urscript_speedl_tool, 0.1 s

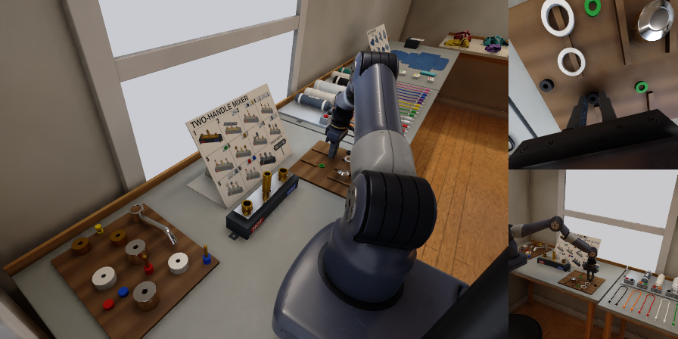R 340 627 937, 0 100 1, -59 0 -81, 24. Base. Camera 655, 2 61 79, 100 -3 0

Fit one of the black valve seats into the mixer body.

speedl(in_tool([0.000, 0.000, 0.000, 0.00, 0.00, 0.00]), a=5)
rq_move(231)
set_base([0.000, 0.000, 0.00])
